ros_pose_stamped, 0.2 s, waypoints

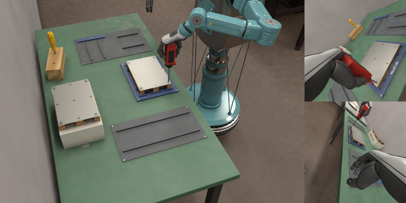R 390 -199 124, 0 0 -100, 52 85 0, 26, tips 15 26 124, 24 67 126, 6 67 125. L 496 351 189, 1 2 -100, -93 36 0, 35, tips 22 -20 124, 23 -73 125, 6 -69 125. Base. Camera 953 1384 1016, -24 -67 -70, -94 34 0
right_pose: {position: {x: 0.3904, y: -0.1988, z: 0.1236}, orientation: {x: 0.273, y: 0.962, z: -0.001, w: 0.000}}
right_gripper: {position: 0.0263}
right_thumb: {thumb_x: 0.0153, thumb_y: 0.0261, thumb_z: 0.1243}
right_index: {index_x: 0.0238, index_y: 0.0675, index_z: 0.1256}
right_middle: {middle_x: 0.0062, middle_y: 0.0675, middle_z: 0.1250}
left_pose: {position: {x: 0.4956, y: 0.3506, z: 0.1893}, orientation: {x: -0.564, y: 0.826, z: 0.004, w: 0.008}}
left_gripper: {position: 0.0352}
left_thumb: {thumb_x: 0.0216, thumb_y: -0.0204, thumb_z: 0.1243}
left_index: {index_x: 0.0229, index_y: -0.0726, index_z: 0.1255}
left_middle: {middle_x: 0.0059, middle_y: -0.0687, middle_z: 0.1247}
base: {forward: 0.0000, left: 0.0000, turn_left: 0.000}

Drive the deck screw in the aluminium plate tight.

right_pose: {position: {x: 0.3907, y: -0.1988, z: 0.1236}, orientation: {x: 0.273, y: 0.962, z: -0.001, w: 0.000}}
right_gripper: {position: 0.0268}
right_thumb: {thumb_x: 0.0150, thumb_y: 0.0256, thumb_z: 0.1243}
right_index: {index_x: 0.0238, index_y: 0.0676, index_z: 0.1256}
left_pose: {position: {x: 0.4960, y: 0.3494, z: 0.1893}, orientation: {x: -0.614, y: 0.790, z: 0.008, w: 0.005}}
left_gripper: {position: 0.0205}
left_thumb: {thumb_x: 0.0078, thumb_y: -0.0584, thumb_z: 0.1102}
left_index: {index_x: 0.0216, index_y: -0.0533, index_z: 0.1203}
left_middle: {middle_x: 0.0060, middle_y: -0.0569, middle_z: 0.1205}
base: {forward: 0.0001, left: 0.0000, turn_left: 0.000}
